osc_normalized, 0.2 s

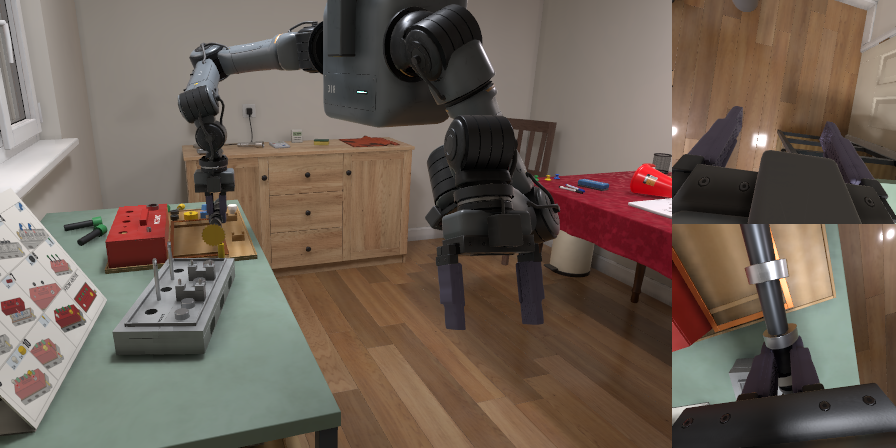R 321 -257 128, 0 0 -100, -95 32 0, 19. L 220 595 227, 16 42 -90, 98 -19 9, 94. Base. Camera 634 980 511, -45 -84 -31, -88 47 1

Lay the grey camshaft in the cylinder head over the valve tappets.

[0.130, 0.270, 0.033, 0.000, 0.001, -0.031, 1.00, 0.000, 0.000, 0.000, 0.000, 0.000, 0.000, -1.00, 0.000, 0.000, 0.000]
